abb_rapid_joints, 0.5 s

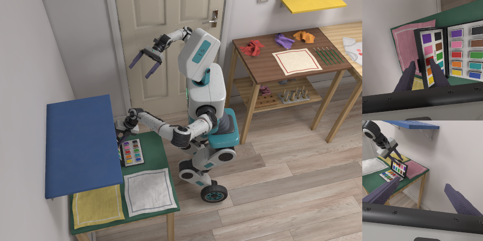R joints 106 79 -70 134 -81 46 -161, 434 -134 1081, 63 68 -38, 73 -68 0, 128. L joints -42 132 48 108 85 -62 -22, 570 289 921, 56 11 -82, -81 -16 -57, 40. Torso joints 207. Base. Camera 263 1407 2419, -4 -65 -76, -100 5 1
T_ROB_R: MoveAbsJ [105.6,78.9,-70.5,134.2,-80.7,46.2,-161.3], vmax, fine, tool0;
T_ROB_R: g_MoveTo 128.0;
T_ROB_L: MoveAbsJ [-42.2,132.3,47.7,108.2,85.3,-62.3,-21.7], vmax, fine, tool0;
T_ROB_L: g_MoveTo 40.3;
Set_torso [206.8];
Set_base [0.0,0.0,0.0];

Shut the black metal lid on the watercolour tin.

T_ROB_L: MoveAbsJ [-41.6,131.3,46.8,111.2,83.3,-61.8,-19.1], vmax, fine, tool0;
